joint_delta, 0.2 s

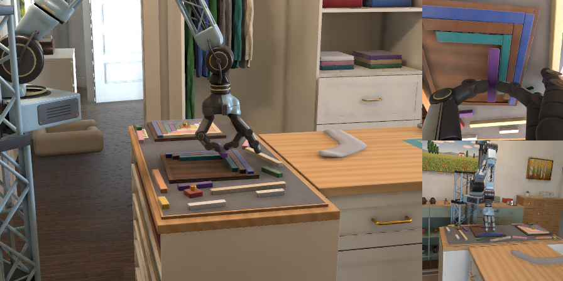R joints 35 36 -11 118 14 25 -15, 480 -401 72, 2 -2 -100, 75 -66 3, 12, tips 0 -19 158, 30 106 171, 0 16 160, -30 105 171. Torso joints 598. Base. Camera -916 -1480 575, 75 60 -26, 63 -78 0

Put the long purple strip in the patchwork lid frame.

R502507502497502496499488t500502498i500501499m500496498r500500500 B500500500
